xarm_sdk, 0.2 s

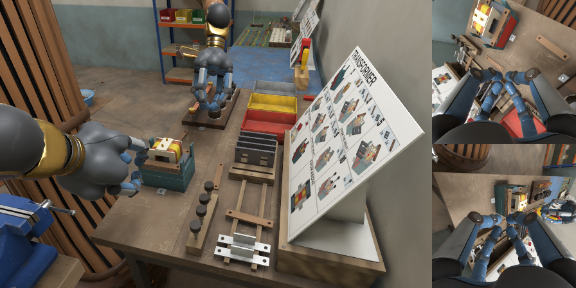R 476 -236 185, -6 70 -71, 66 56 50, 21, tips 0 -20 179, 20 0 179, 0 20 179, -20 0 179. L 526 122 168, 8 -55 -83, -98 12 -17, 15, tips 0 18 177, 18 0 176, 0 -16 177, -16 0 177. Base. Camera 788 -573 542, -27 77 -58, 95 32 0
right.set_servo_cartesian([475.6, -235.7, 185.0, 144.7, -29.9, 149.7])
right.set_gripper_position(91)
right.move_thumb(0.0, -20.3, 179.0)
right.move_index(20.0, -0.4, 179.0)
right.move_middle(-0.3, 20.2, 178.7)
right.move_ring(-20.5, 0.0, 178.7)
left.set_servo_cartesian([526.3, 122.5, 168.2, -168.1, -31.9, -103.4])
left.set_gripper_position(64)
left.move_thumb(0.0, 18.0, 177.4)
left.move_index(18.3, 0.1, 176.4)
left.move_middle(0.0, -16.4, 176.6)
left.move_ring(-16.4, -0.2, 176.8)
base.move(0.0, 0.0, 0.0)

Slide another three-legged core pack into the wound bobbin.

right.set_servo_cartesian([476.2, -235.2, 184.2, 144.8, -30.0, 149.6])
right.set_gripper_position(94)
right.move_thumb(0.0, -21.0, 179.3)
right.move_index(20.4, -0.3, 179.2)
right.move_middle(-0.3, 20.6, 178.9)
right.move_ring(-20.8, 0.0, 178.8)
left.set_servo_cartesian([548.9, 128.3, 162.9, -173.6, -29.5, -93.1])
left.set_gripper_position(89)
left.move_thumb(0.0, 20.4, 179.2)
left.move_index(20.3, 0.1, 178.8)
left.move_middle(0.0, -20.1, 179.0)
left.move_ring(-19.8, -0.2, 179.1)
base.move(0.1, 0.0, 0.0)
